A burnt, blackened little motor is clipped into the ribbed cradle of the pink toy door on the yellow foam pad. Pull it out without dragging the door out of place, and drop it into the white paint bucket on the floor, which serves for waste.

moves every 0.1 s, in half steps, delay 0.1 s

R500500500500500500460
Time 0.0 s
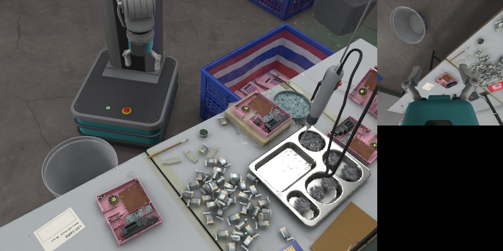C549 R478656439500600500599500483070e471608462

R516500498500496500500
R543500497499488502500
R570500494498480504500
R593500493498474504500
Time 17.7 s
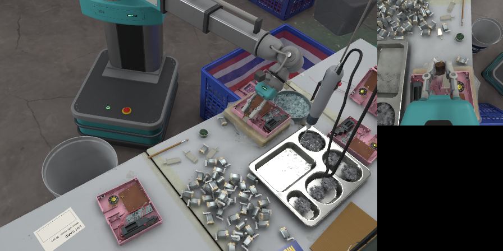C549 R554689428442566453437500578019e567656467

R391496519499514502500
R391498519500512500500
R392500518500512500500
R393500518500512500500
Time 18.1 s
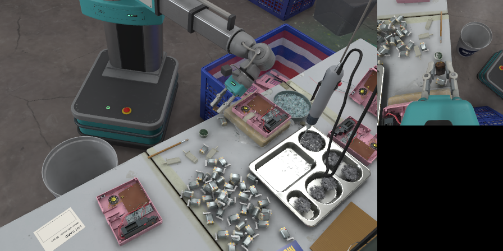C549 R530688432437565458445501583019e547656470

R393500518500512500500
R392498518500512500500
R392498518500512500500
R393498518502512501500
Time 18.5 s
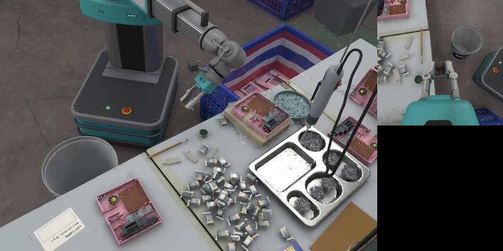C549 R507688436434566464452501588019e526656473

R393500520503512499500
R393508518503512493500
R396518517506512487500
R396526517509512480500
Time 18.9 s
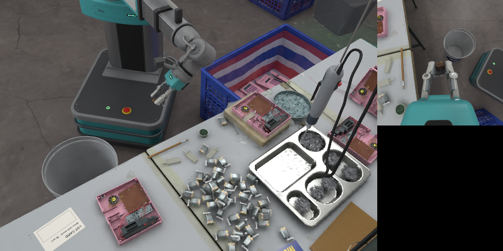C549 R483689441433569471460500592019e506656475

R399530516509510475500
R399532516511510470500
R401534517512510468500
R401532517510512467500
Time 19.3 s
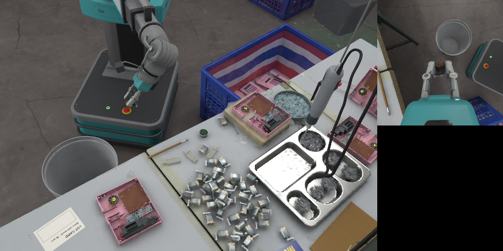C549 R461696444447583482468500595019e482656476

R403528516511510465500
R401524515511510465500
R401520515508510466500
R401516515508510466500
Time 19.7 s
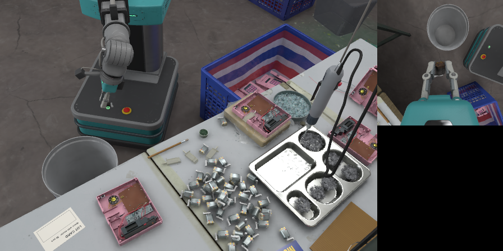C549 R440702448469595492476500597019e455656476

R401512517507510468500
R398508518507512470500
R398504518505512474500
R413502514504508482500
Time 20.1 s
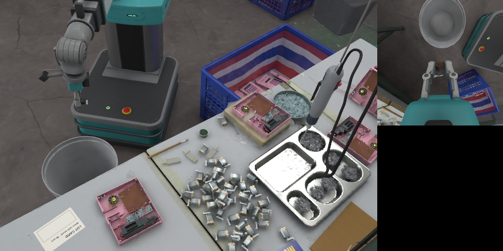C549 R418705452492600498484500599019e427656477

R437500509503506488500
R467500505
hold
hold
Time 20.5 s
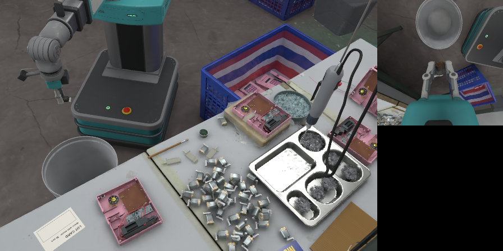C549 R407705454500600500488500599019e411656478

R500500500
hold
hold
R500506500e499506502
R500514500e499514502
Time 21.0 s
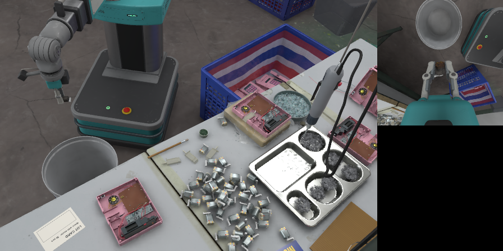C549 R407705454500600500488500599019e412656478

R500522500e499522502
R500528500e499528502
R500536500e499536502
R500542500e499542502
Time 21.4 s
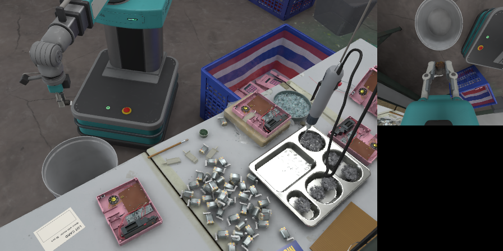C549 R407710454500600500488500599019e412660478

R500548500e499544502
R500554500e499544502
R500556500e499544502
R502556501e499544502
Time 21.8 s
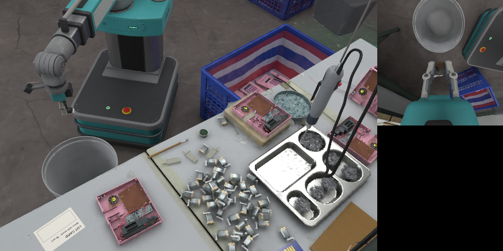C549 R407720454500600500488500599019e412670478

R502558501e499544502
R500556500e499544502
R500558500e499544502
R500558500e499544502
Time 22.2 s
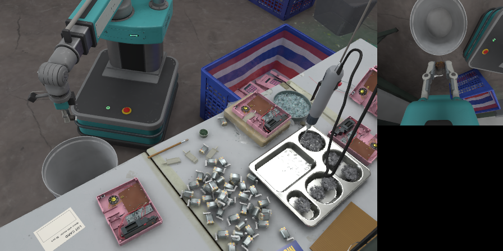C549 R407730454500600500488500599019e412680478

R500558500e499544502
R500558500e499544502
R500558500e499544502
R500556500e499544502
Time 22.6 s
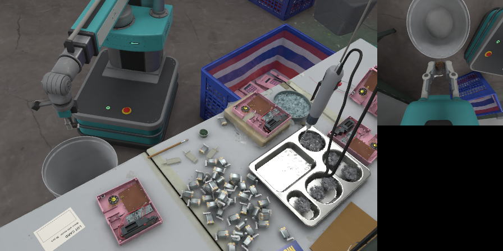C549 R407740454500600500488500599019e412690478

R500556500e499544502
R500556500e499544502
R500558500e499544502
R500558500e499544502
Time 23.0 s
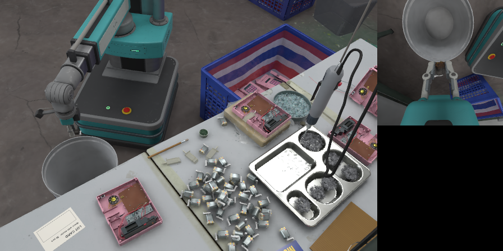C549 R407750454500600500488500599019e412700478

R500556500e499544502
R500556500e499544502
R500556500e499544502
R500558500e499544502
